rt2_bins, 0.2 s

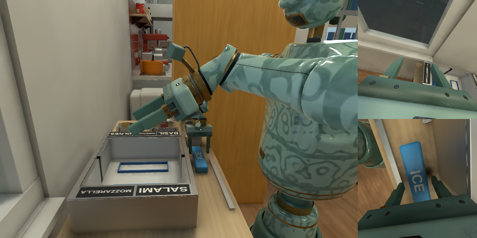R 374 -180 58, -4 17 -98, 99 17 -1, 70. L 509 320 384, 85 17 -50, 20 -98 1, 72. Base. Camera 388 729 541, 9 -94 -34, -99 -10 2

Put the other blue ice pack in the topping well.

0 127 128 112 128 128 128 94 128 128 128 128 128 128 89 128 128 128
